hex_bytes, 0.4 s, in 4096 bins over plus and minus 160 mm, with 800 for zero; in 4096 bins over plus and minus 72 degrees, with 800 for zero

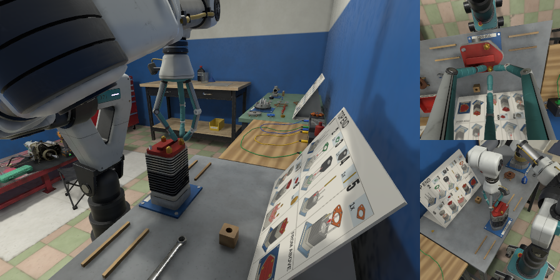R -82 194 538, -1 100 -1, 88 1 47, 19, tips 0 -16 200, 13 8 199, -14 8 199. Camera 392, -1 36 93, 100 2 0

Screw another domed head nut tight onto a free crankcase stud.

7FD7F587D800800800E888007EB80780A8008007F47FF800
